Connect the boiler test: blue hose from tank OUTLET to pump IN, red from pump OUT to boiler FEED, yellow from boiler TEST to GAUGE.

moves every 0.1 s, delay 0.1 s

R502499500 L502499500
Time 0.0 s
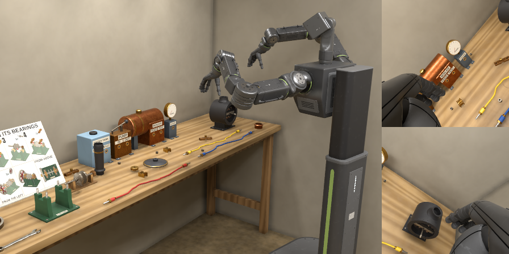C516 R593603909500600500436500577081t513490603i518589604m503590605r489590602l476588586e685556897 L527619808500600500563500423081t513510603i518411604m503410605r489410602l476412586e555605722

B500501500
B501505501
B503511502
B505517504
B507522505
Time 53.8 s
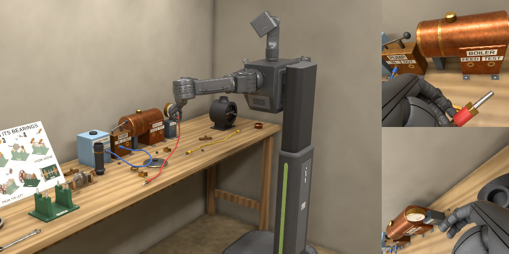C516 R561632942441508420439561551046t513510605i520568605m505568605r492534555l482533550e667605929 L484662844529589536596472492005t512472605i520453605m504456606r491464547l482465543e493604749

L490495546503473484500
L487505532502473483500
L483516517501473483500
L481524507501474482500
L480529500500474482500
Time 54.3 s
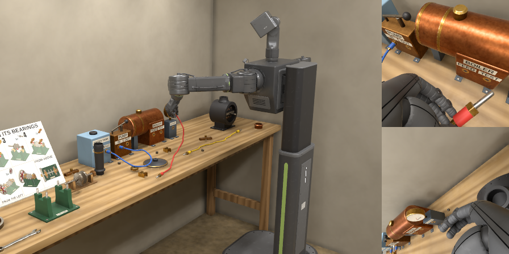C516 R561632943441508420439561551046t513510605i520568605m505568605r492534555l482533550e667605929 L479663861533580550583450526005t512472605i520453605m504456606r491464547l482465543e487603769

L480531498500474482500
L481531498499475482500
L482531498499477484500
L484533499499481487500
L486535500500485490500e501516517
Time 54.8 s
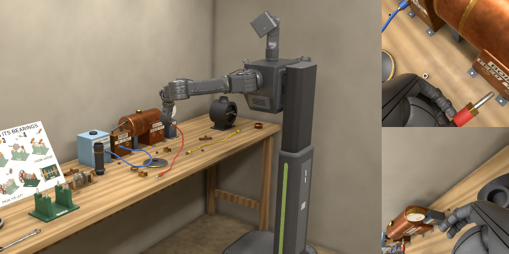C516 R561632942441508420439561551046t513510605i520568605m505568605r492534555l482533550e667605929 L471675861533572561554433551005t512472605i520453605m504456606r491464547l482465543e487610774

L489536502500491494500e503520515
L492536502500495497500
L494533502
L496527501
L498517501
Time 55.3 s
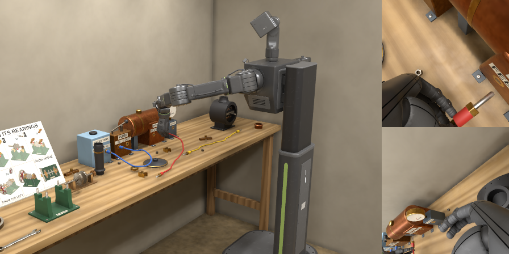C516 R561632943441508420439561551046t513510605i520568605m505568605r492534555l482533550e667605929 L467690863532570564543429556005t512472605i520453605m504456606r491464547l482465543e488618780

hold
Lt502484495i499507498m500508496
Lt502488497i500504499m500506497
hold
hold
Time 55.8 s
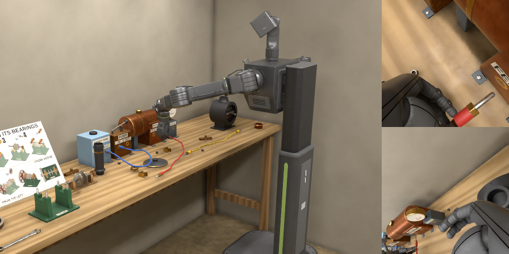C516 R561632942441508420439561551046t513510605i520568605m505568605r492534555l482533550e667605929 L466693863532570564543430556006t512473605i520452606m505456606r491464547l482465543e489621782

Li499505498
hold
L499500499
L497501499500500499500
L495502499
